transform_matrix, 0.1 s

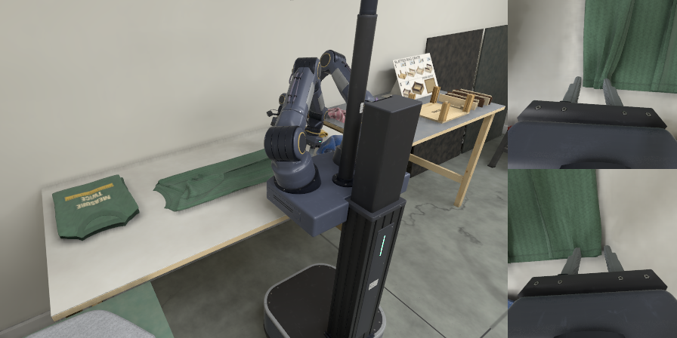R 579 -138 857, -1 31 -95, 100 1 0, 44. L 350 -141 857, -1 31 -95, 100 1 -1, 41. Base. Camera -679 769 1589, 74 -45 -50, -53 -85 -3
right matrix: -0.006 1.000 -0.006 0.579 0.951 0.008 0.309 -0.138 0.310 -0.004 -0.951 0.857; gripper: 0.044
left matrix: -0.003 1.000 -0.011 0.350 0.951 0.006 0.310 -0.141 0.310 -0.009 -0.951 0.857; gripper: 0.041
base: 0.000 0.000 0.000

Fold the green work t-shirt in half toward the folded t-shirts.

right matrix: -0.007 1.000 -0.005 0.580 0.951 0.008 0.309 -0.137 0.309 -0.003 -0.951 0.843
left matrix: -0.004 1.000 -0.011 0.349 0.951 0.007 0.309 -0.139 0.309 -0.009 -0.951 0.844
